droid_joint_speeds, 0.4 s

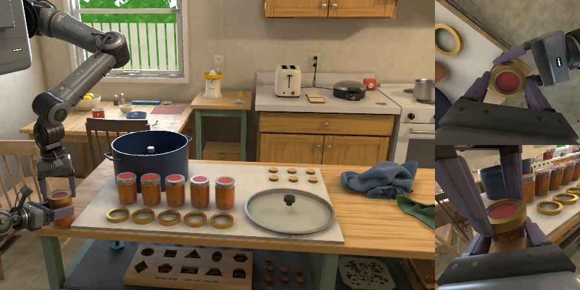R joints 13 45 -92 89 22 28 -153, 247 -48 56, 35 92 -20, 94 -35 0, 68. L joints 76 -8 -124 101 -61 -19 -39, 246 -50 103, 0 0 -100, -84 -55 -1, 73. Torso joints 709. Base. Camera 985 -994 665, -22 91 -34, 97 23 0

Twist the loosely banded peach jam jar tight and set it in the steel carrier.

[0.23, 0.00, -0.11, -0.07, -0.27, 0.17, -0.02, 0.38, -0.01, 0.01, -0.01, 0.00, 0.02, -0.01, -2.07, 0.33, 0.002, 0.000, 0.000, 0.000]
